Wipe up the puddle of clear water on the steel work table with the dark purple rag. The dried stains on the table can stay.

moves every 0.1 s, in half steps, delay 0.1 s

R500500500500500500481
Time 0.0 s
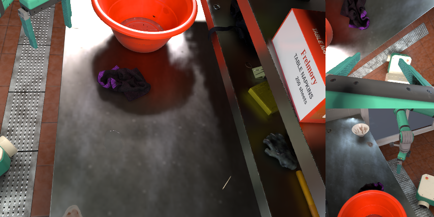C556 R437683433500600500438500421128e407611340

R514506500500496498500
R536514501499490496500
R563522501497484495500
R585530502497480493500
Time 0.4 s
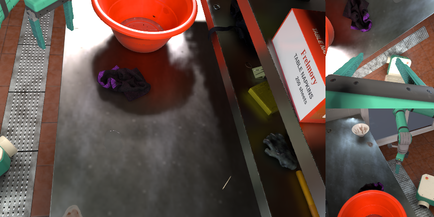C556 R442685433502600499442500418109e408613341

R599538502497476492500
R603542503498476490500
R603544501498476490500
R603546501498476490500
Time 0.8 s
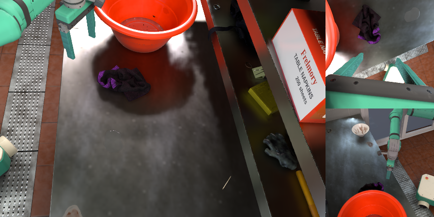C556 R463693433507600498457501410109e413618348

R601550503496476489500
R597554502496476487500
R592560504498476488500
R585566502498476490500
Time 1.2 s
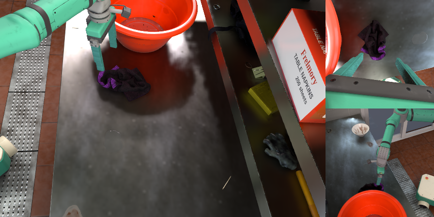C556 R484704434514599497475501403109e417625357

R568564502498478490500
R546554501498482490500
R526536502497488493500
R510516501
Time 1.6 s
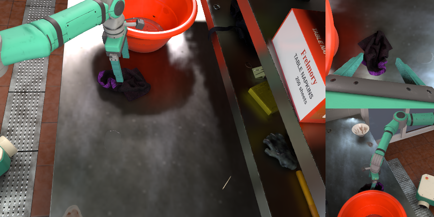C556 R497717434520598498489500401109e419634363

hold
hold
hold
R498500500
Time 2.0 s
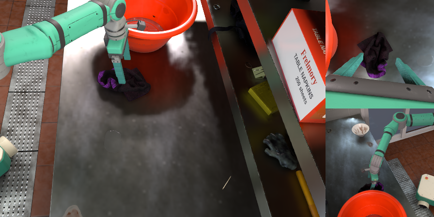C556 R498718433520598497490499400109e419635364

R500504500
R499518504
R499536504
R498556502
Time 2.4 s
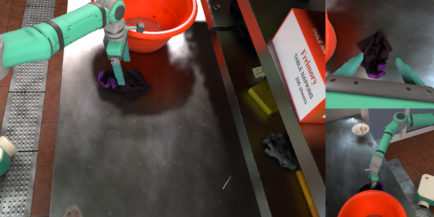C556 R498722434520598498491500400109e419637365

R498566498
R501562494502500498500
R499554494
R501538496
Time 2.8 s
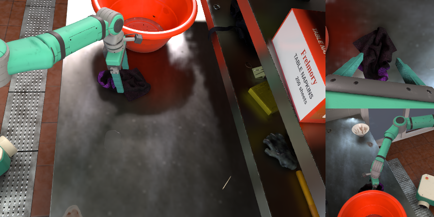C556 R497734434521598498491500400109e419643365

R500524500
R500510498
hold
hold
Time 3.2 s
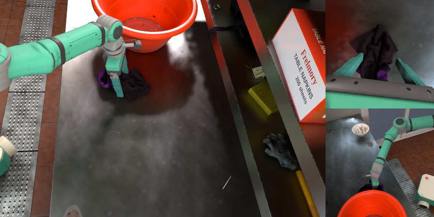C556 R497739433521598498491500400109e419646365

R500500500500500500460
R500500502500500500460
R498498502500500500460
R500498500500500500460
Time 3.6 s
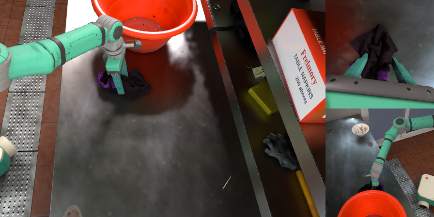C556 R498739433521598499491500400069e419646365

R500500500500500500490
R500500500500500500490
R500500500500500500490
R500500500500500500490
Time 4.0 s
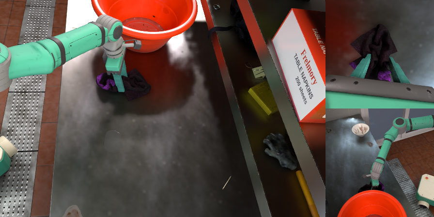C556 R497739433521598499491500400047e419646365

R500500500500500500490
R500500500500500500490
R500500500500500500490
R500500500500500500490
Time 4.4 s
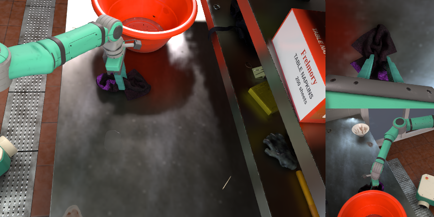C556 R497739434521598499491500400040e419646365

R500500500500500500490
R500498500500500500490
R500498500500500500490
R500500500500500500490
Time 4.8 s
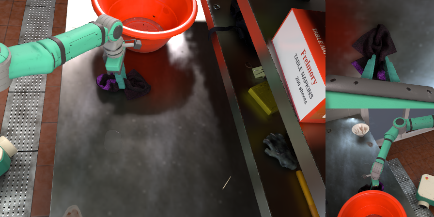C556 R497739434521598498491500400027e419646365

R500500500500500500490
R500500500500500500490
R500500500500500500490
R500500498500500500490
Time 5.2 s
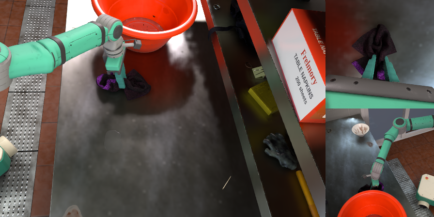C556 R497739434521598498490500400025e419646365

hold
hold
R500496502
R500476500
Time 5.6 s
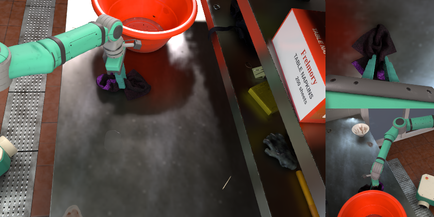C556 R497738433521598498490500400025e419646365

R500450498
R499424490
R497412479
R495418449
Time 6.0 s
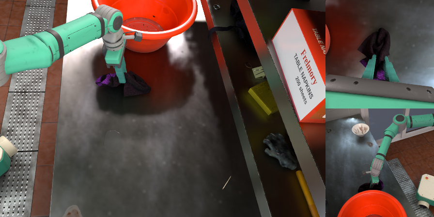C556 R497724431521598498490500400025e419637361

R493438422e478470432
R492464402
R491488396
R490508393
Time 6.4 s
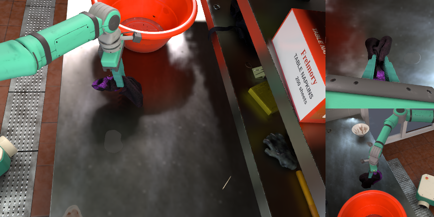C556 R496715414521598498490500400025e414633349

R491524398
R493552414
R495576439
R497582465
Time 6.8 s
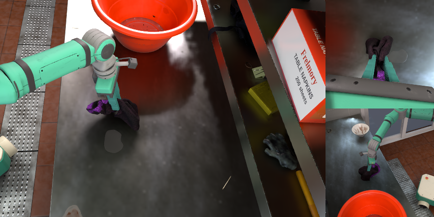C556 R494723394521598498490500400025e407635334

R498574488
R500554498
R500534500
R500516500
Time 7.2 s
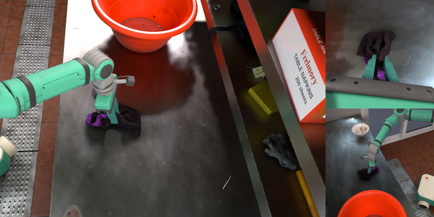C556 R494737391521598498490500400025e406644333

hold
hold
hold
R501504494
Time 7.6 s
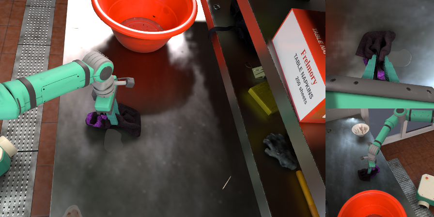C556 R494738391521598498490500400025e406645333

R500506488
R500506476
R499504465
R499504451
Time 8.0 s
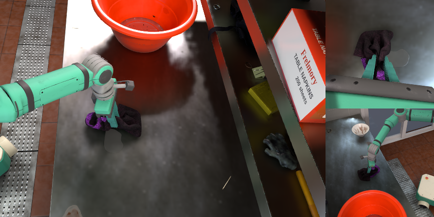C556 R494739387521598498490500400025e404645331

R500506443
R501506437
R500506433
R500506429
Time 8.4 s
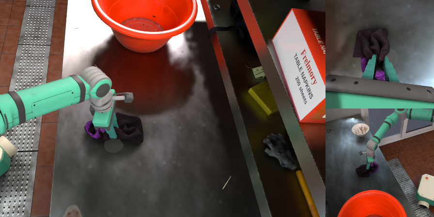C556 R494739376521598499491501400025e401645326

R500506429
R500508433
R499508439
R498506445
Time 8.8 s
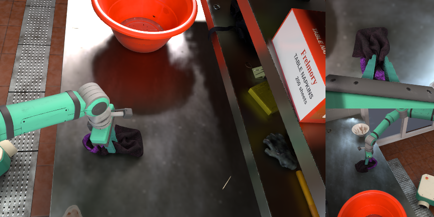C556 R494740363521598499491501400025e396645320

R499506453
R499506465
R501508480
R512508498
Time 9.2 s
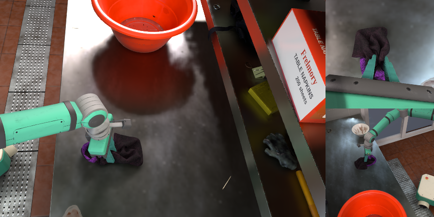C556 R494740354521598499491501400025e393645317

R524506516
R527506538
R523508560
R517506579
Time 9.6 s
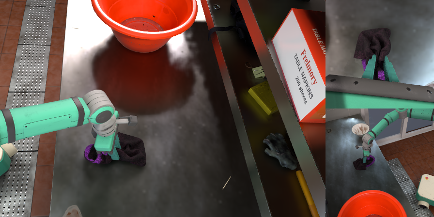C556 R499740361521598498490500400025e399646323

R509506590
R500508597
R494508598
R485508589
